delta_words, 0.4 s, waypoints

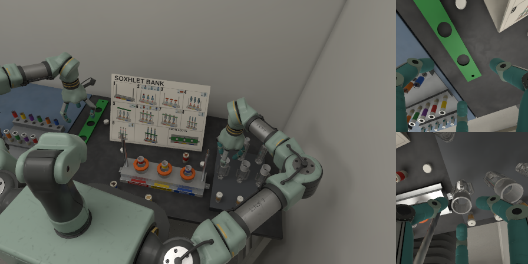R 194 837 640, 0 100 0, 58 0 -81, 46, tips 0 -31 146, 27 15 147, -27 15 147. L -407 859 837, 0 100 0, 99 0 -13, 87, tips 0 52 146, 45 -26 146, -45 -26 146. Base. Camera 1008, 8 74 67, 99 -10 0

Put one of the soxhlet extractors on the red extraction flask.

R down 35 away 1 close 1t500500500i500500499m500500499 L right 0 tipaway 0 open 1t500500500i500500500m500500500 B500500500
